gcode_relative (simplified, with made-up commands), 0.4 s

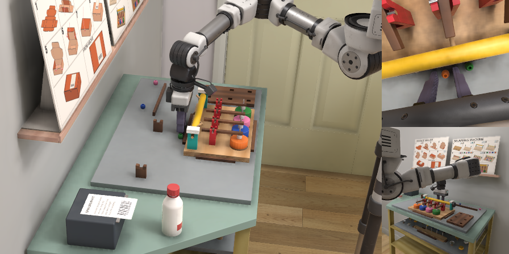R 704 179 33, 0 -1 -100, -18 98 -1, 30. Base. Camera 226 1707 953, 24 -83 -50, -95 -31 4

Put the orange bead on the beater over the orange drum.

G91 G1 X0.4 Y-0.4 Z-3.4
